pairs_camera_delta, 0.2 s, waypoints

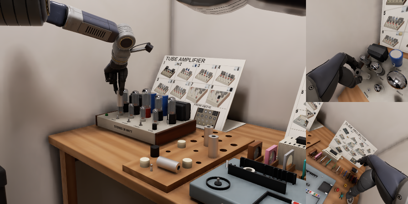R 401 -95 476, 0 98 22, 69 -15 71, 96, tips 15 -12 123, 21 106 124, 4 106 125, -13 107 122, -28 104 102. L -128 -43 1104, -1 97 23, 39 21 -90, 19, tips 14 -28 124, 23 -62 125, 6 -62 126, -10 -43 56, -22 -42 51. Base. Camera 342, 0 -98 -22

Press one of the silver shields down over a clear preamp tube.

R: position x=+0 y=+0 z=+0 rotation rx=+0.0 ry=+0.0 rz=+0.1 | L: position x=+0 y=+16 z=+4 rotation rx=+0.1 ry=+0.0 rz=-0.1 grip=-14 thumb thumb_x=+2 thumb_y=-18 thumb_z=-5 index index_x=-2 index_y=+9 index_z=-3 middle middle_x=+0 middle_y=+8 middle_z=-3 ring ring_x=+0 ring_y=+0 ring_z=+0 little little_x=+1 little_y=+1 little_z=+1 | base forward=+0 left=+0 turn_left=+0.0
